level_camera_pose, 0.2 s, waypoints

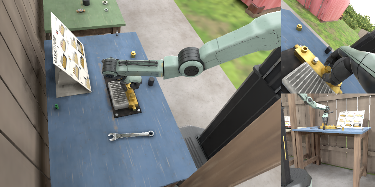R 36 887 698, 0 100 0, 87 0 49, 27, tips 19 33 149, 31 79 150, 8 79 149, -13 52 67. Base. Camera 1817, 9 80 60, 99 -11 0
R509722425500600500587500549027t500500500i500500500m500500500r500500500 B500500500

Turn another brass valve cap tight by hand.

R509722425500600500582500557028t500499500
